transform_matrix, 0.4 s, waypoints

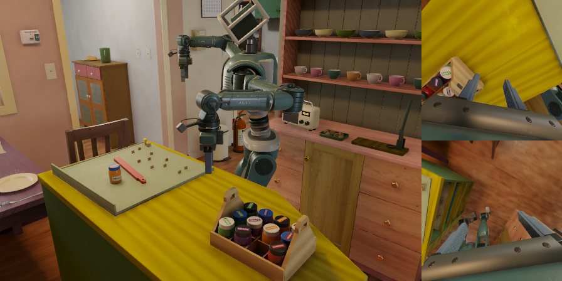R 400 -310 301, 0 0 -100, 0 -100 0, 110. L 155 649 185, 0 0 -100, 3 -100 0, 52. Base. Camera 44 1610 624, 10 -93 -34, -99 -10 -1
right matrix: 1.000 0.000 0.000 0.400 0.000 -1.000 0.002 -0.310 0.000 -0.002 -1.000 0.301; gripper: 0.110
left matrix: 0.999 0.035 -0.001 0.155 0.035 -0.999 0.002 0.649 -0.001 -0.002 -1.000 0.185; gripper: 0.052
base: 0.000 0.000 0.000

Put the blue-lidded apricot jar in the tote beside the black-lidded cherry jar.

right matrix: 1.000 0.000 0.001 0.399 0.000 -1.000 0.000 -0.310 0.001 0.000 -1.000 0.301
left matrix: 0.999 0.035 0.001 0.154 0.035 -0.999 0.001 0.650 0.001 -0.001 -1.000 0.185
base: 0.018 -0.016 -0.017
